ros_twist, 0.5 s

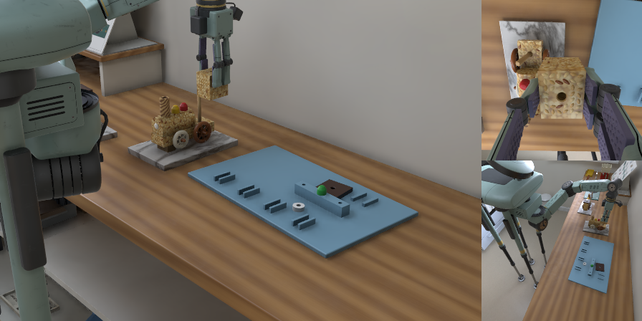R 682 217 188, 0 0 -100, 11 -99 0, 44. Base. Camera -169 -967 632, 56 72 -41, 79 -62 1

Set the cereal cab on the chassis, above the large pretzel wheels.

twist: {linear: {x: 0.006, y: 0.050, z: 0.019}, angular: {x: 0.00, y: 0.01, z: -0.04}}
gripper: {position: 0.042}
cmd_vel: {linear: {x: 0.000, y: 0.000}, angular: {z: 0.000}}
